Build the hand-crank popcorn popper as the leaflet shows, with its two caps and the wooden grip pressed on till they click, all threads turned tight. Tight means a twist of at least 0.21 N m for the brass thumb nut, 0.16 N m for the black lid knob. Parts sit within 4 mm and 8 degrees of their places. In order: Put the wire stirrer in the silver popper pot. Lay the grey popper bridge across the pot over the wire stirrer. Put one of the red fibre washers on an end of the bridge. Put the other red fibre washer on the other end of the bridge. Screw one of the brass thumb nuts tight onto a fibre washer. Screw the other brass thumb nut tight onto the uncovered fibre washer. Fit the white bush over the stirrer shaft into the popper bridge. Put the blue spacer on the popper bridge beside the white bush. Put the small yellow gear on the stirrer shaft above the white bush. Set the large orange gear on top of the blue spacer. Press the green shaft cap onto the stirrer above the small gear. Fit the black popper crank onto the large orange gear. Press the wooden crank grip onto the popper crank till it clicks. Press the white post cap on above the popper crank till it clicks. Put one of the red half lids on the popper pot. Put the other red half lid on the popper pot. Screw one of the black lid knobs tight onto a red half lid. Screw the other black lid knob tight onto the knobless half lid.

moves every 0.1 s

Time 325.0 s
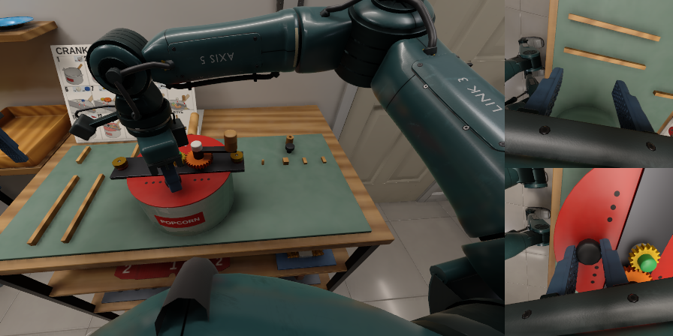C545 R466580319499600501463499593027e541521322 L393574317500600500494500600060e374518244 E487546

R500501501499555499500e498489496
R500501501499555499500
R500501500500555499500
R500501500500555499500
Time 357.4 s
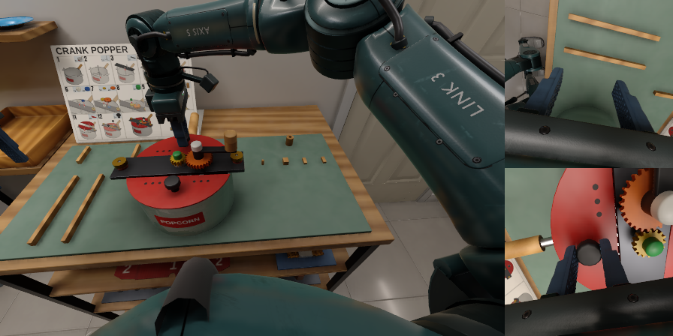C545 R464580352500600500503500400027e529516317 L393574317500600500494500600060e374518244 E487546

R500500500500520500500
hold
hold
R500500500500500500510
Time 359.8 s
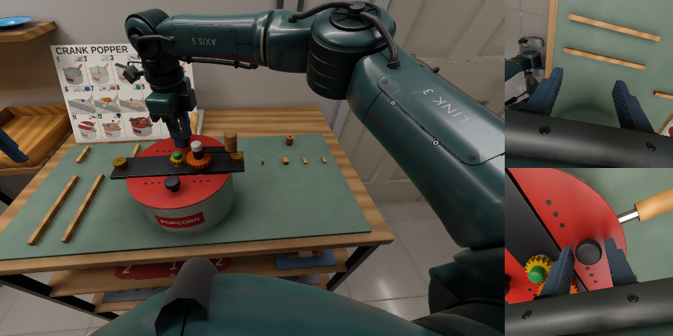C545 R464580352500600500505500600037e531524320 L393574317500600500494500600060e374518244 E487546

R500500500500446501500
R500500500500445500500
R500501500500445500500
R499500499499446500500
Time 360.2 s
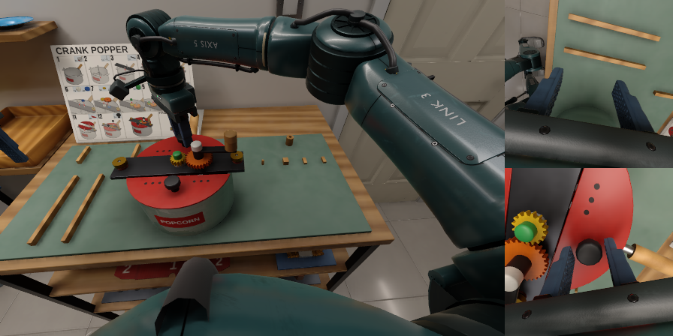C545 R464580352500600500429500571037e532526321 L393574317500600500494500600060e374518244 E487546

R500500500500445500500
R500500500500445500500
R500500500500445500500
R500500500500445501500
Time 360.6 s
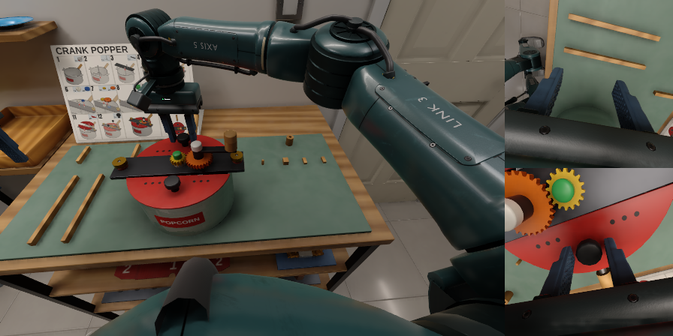C545 R464580352500600500400500495037e532528321 L393574317500600500494500600060e374518244 E487546

R500500500500445500500
R500500500500450500500
R500500500500469500500
R500500500500489500500
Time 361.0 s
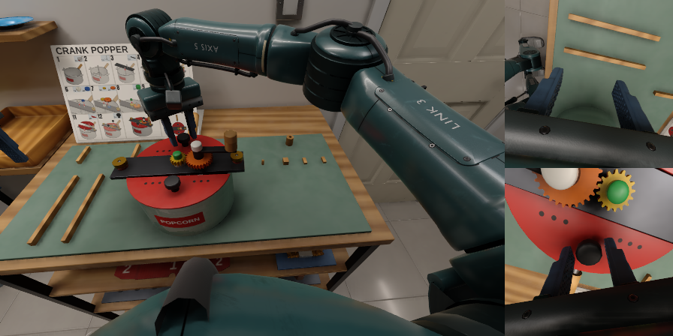C545 R464580352500600500420500440037e532529321 L393574317500600500494500600060e374518244 E487546

R500500500
R500500500500500500463
hold
hold
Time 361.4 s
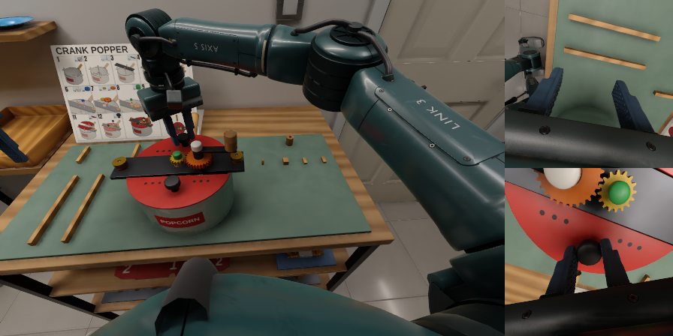C545 R464580352500600500420500439028e532529321 L393574317500600500494500600060e374518244 E487546

hold
R500500500500504500500
R500500500500523500500e500495499
R500501500500544500500
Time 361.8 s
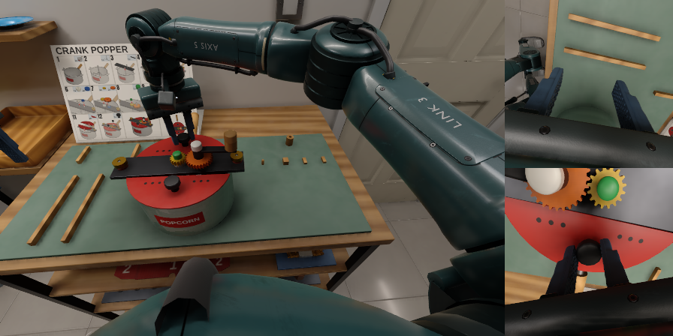C545 R464580352500600500408500461028e532528321 L393574317500600500494500600060e374518244 E487546

R500501500500553500500
R500500500500555500500
R500501500500555499500
R500501500500555499500
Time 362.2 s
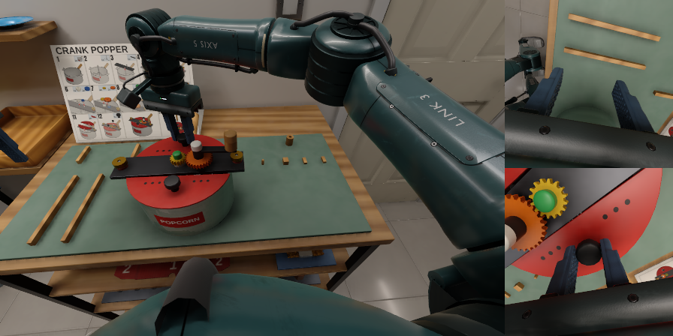C545 R464580352500600500405500532028e532527321 L393574317500600500494500600060e374518244 E487546

R500501500500555499500
R500501500500555499500
R501501500500555499500
R501501500500555499500
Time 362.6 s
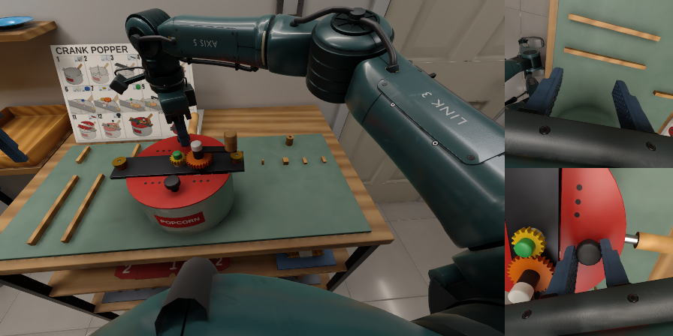C545 R464580352500600501470499595028e532526321 L393574317500600500494500600060e374518244 E487546

R501501500499555499500e499492497
R500501500499555500500
R500501499500555499500
R500501499500554499500
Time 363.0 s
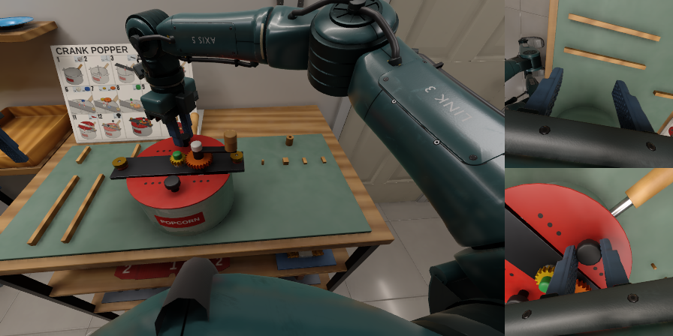C545 R464580352500600501541499591028e531523320 L393574317500600500494500600060e374518244 E487546

R500501499499555500500
R500501500499555500500
R500501500500555500500
R500501500500555500500
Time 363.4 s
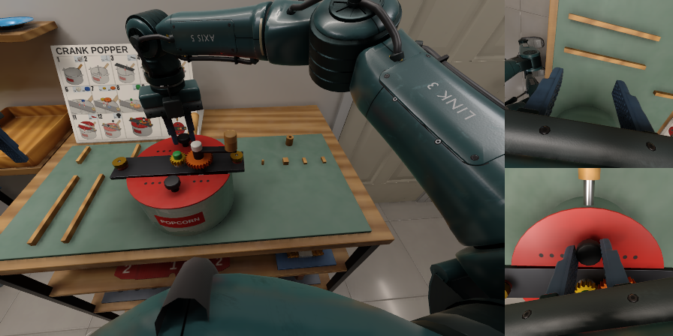C545 R464580352500600501598500521028e531521319 L393574317500600500494500600060e374518244 E487546

R500501500499555500500
R500501500500555500500
R499501500500555500500
R499501500500555500500
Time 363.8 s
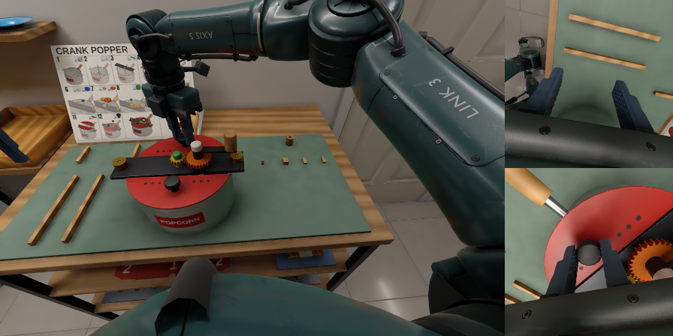C545 R464580352500600500581500441028e530519318 L393574317500600500494500600060e374518244 E487546

R499501500500555500500
R500501500500555500500
R500501500500555500500
R500501500500551500500
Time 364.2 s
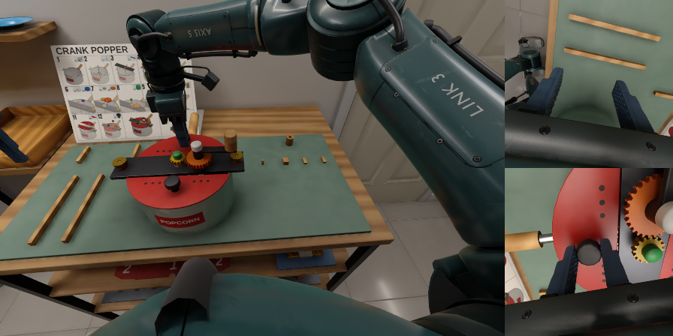C545 R464580352500600500521500402028e530517317 L393574317500600500494500600060e374518244 E487546

R500501500500531500500
R500501500500511500500
hold
hold
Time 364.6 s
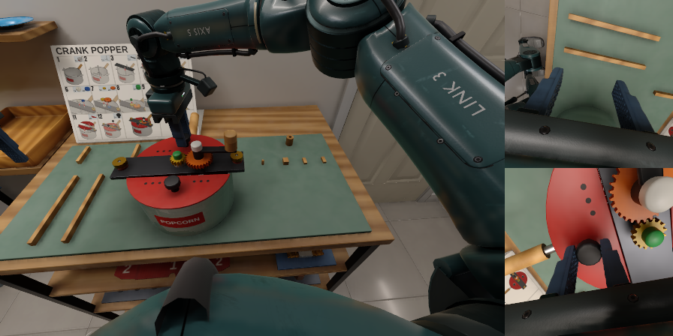C545 R464580352500600500492500400028e529516317 L393574317500600500494500600060e374518244 E487546

R500501500500499500510
hold
hold
hold
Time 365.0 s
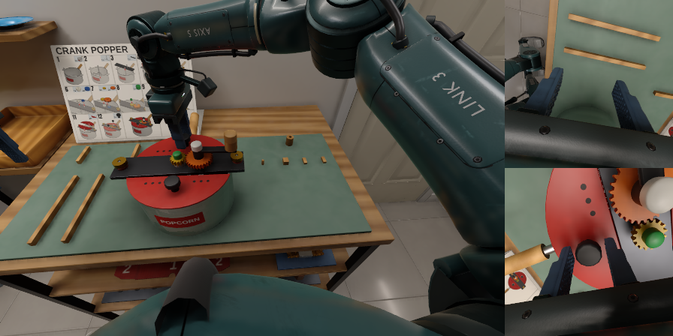C545 R464580352500600500493500400038e529516317 L393574317500600500494500600060e374518244 E487546

R500499501500496500500
R500499501500478500500
R500500500500459500500
R500500500500451500500
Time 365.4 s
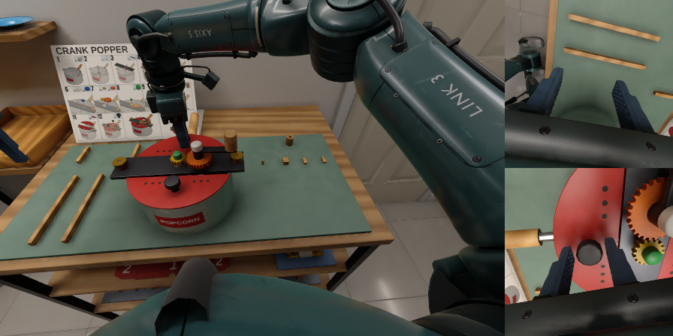C545 R465580352500600500534500406038e530517317 L393574317500600500494500600060e374518244 E487546

R500500500500449500500e500503501
R499500500500448500500
R499500500500448500500
R500500500500449500500
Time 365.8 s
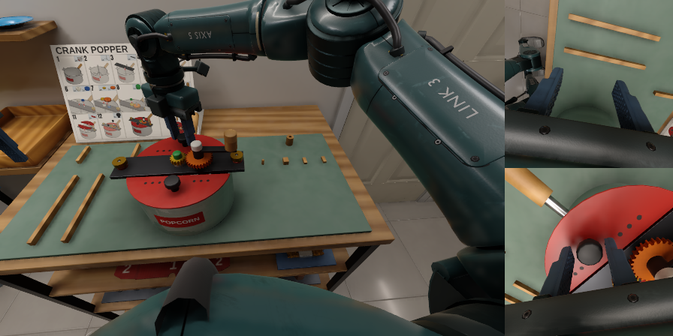C545 R464580352500600500591500458038e530519318 L393574317500600500494500600060e374518244 E487546

R501500500500449500500
R500500499500448501500
R500500500500448501500
R500500500500449500500
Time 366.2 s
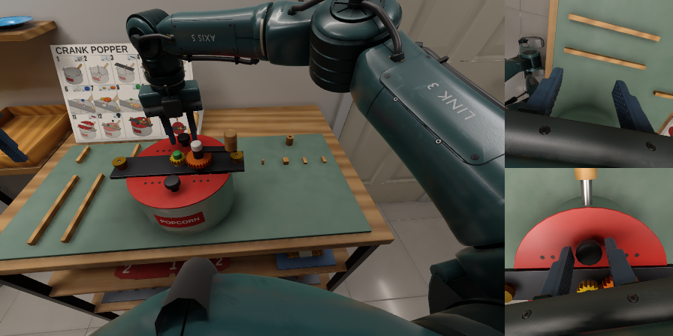C545 R464580352500600500594500535038e531521319 L393574317500600500494500600060e374518244 E487546

R500500500500449500500
R500500500500448500500
R500500500500448500500
R500501500500449500500
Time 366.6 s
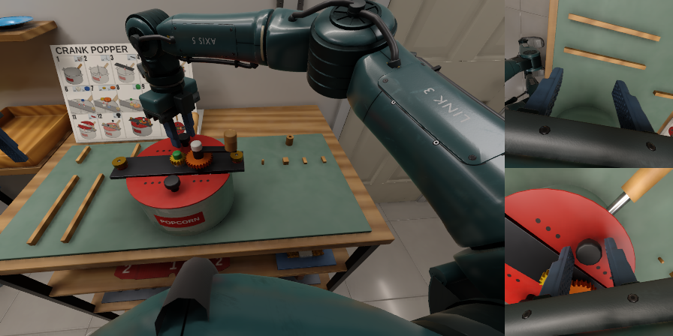C545 R464580352500600500542500591038e531524320 L393574317500600500494500600060e374518244 E487546

R500500500500449500500
R500500500500448500500
R500500500499449501500
R500500500499449501500e500501501
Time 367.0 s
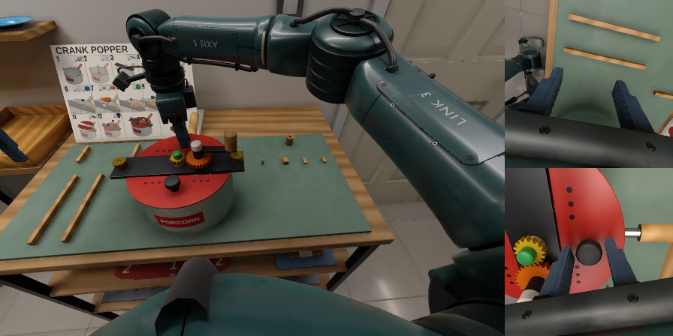C545 R464580352500600500466500594038e532526320 L393574317500600500494500600060e374518244 E487546

R500500500500452500500
R499500500501470500500
R499500500500490500500
R500500500
